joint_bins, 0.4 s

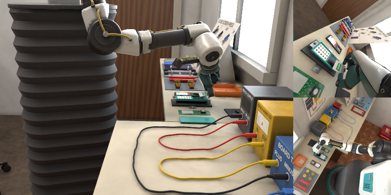R joints 7 17 90 54 -73 -85, 454 -231 824, 30 0 -96, 24 97 7, 19, tips 17 22 106, 17 69 108, 7 44 67, -10 42 59, -21 41 54. Torso joints 457. Base. Camera -32 -1178 1144, 25 92 -31, 97 -25 2

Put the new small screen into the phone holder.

119 122 137 123 130 131 41 128 127 129 129 129 128 128 128 129 128 127 130 128 128 129 128 128 128 128
